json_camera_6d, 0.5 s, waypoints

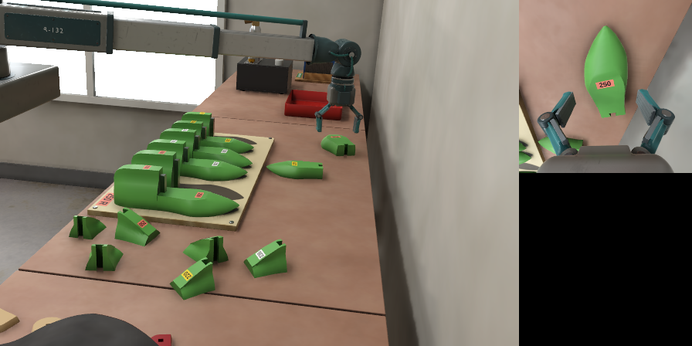R 225 -119 1692, -6 94 33, 99 2 10, 96. Camera 493, 5 -94 -33
{"arm": {"position": [0.225, -0.119, 1.692], "rotation": [-0.090, -0.334, 0.938, 0.994, 0.023, 0.104], "gripper": 0.096}}

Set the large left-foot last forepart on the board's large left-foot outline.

{"arm": {"position": [0.225, -0.081, 1.710], "rotation": [-0.101, -0.336, 0.937, 0.993, 0.017, 0.113], "gripper": 0.096}}
